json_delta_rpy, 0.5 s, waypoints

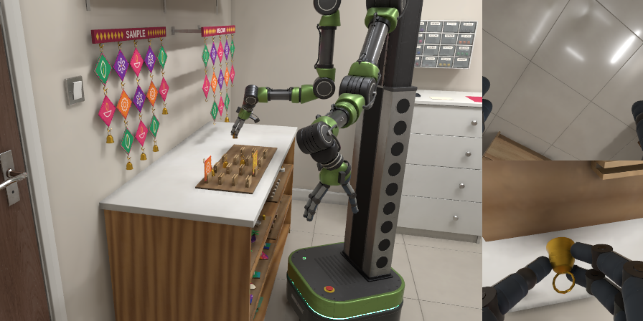R 434 -445 859, 41 -10 -91, 48 87 12, 14, tips 0 -18 145, 12 16 147, -12 10 146. L 442 594 900, 0 0 -100, -100 0 0, 126, tips 0 75 145, 12 -74 147, -12 -74 147. Base. Camera 1007 1559 1423, -27 -91 -32, -96 29 1

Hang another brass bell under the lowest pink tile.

{"right": {"position": {"x": -27.6, "y": -205.4, "z": -8.3}, "rotation": {"roll": -5.4, "pitch": -1.2, "yaw": 2.4}, "grip": 0.00, "thumb": {"thumb_x": 0.0, "thumb_y": 10.4, "thumb_z": -3.7}, "index": {"index_x": 0.0, "index_y": -9.8, "index_z": -3.2}, "middle": {"middle_x": 0.0, "middle_y": -7.1, "middle_z": -2.3}}, "left": {"position": {"x": 0.1, "y": -0.4, "z": 0.1}, "rotation": {"roll": 0.1, "pitch": 0.0, "yaw": 0.0}}}
